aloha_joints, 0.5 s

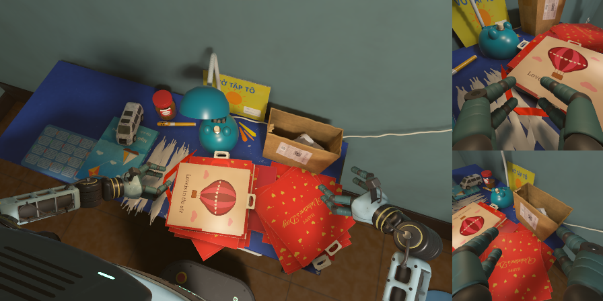R joints -11 35 15 109 -100 67 -143, 479 -289 236, 55 60 -57, 74 -67 0, 84, tips 19 -50 131, 19 50 131, -19 50 131, -19 -50 131. L joints -15 60 -37 103 -14 9 139, 385 207 78, 61 -61 -51, -71 -70 0, 34, tips 19 26 131, 19 -24 131, -19 -23 131, -19 25 131. Torso joints 710. Camera 141 -125 987, 40 17 -90, 34 -94 -3
[-0.258, 1.055, -0.650, 1.789, -0.246, 0.163, 2.421, 0.30, 0.019, 0.026, 0.131, 0.019, -0.024, 0.131, -0.019, -0.023, 0.131, -0.019, 0.025, 0.131, -0.189, 0.611, 0.264, 1.895, -1.752, 1.162, -2.498, 0.75, 0.019, -0.050, 0.131, 0.019, 0.050, 0.131, -0.019, 0.050, 0.131, -0.019, -0.050, 0.131, 0.710]

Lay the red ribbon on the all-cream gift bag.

[-0.233, 0.936, -0.655, 1.595, -0.310, 0.364, 2.368, 0.28, 0.019, 0.024, 0.131, 0.019, -0.025, 0.132, -0.019, -0.024, 0.131, -0.019, 0.024, 0.131, -0.188, 0.611, 0.263, 1.894, -1.752, 1.162, -2.499, 0.76, 0.019, -0.051, 0.131, 0.019, 0.050, 0.131, -0.019, 0.050, 0.131, -0.019, -0.050, 0.131, 0.710]
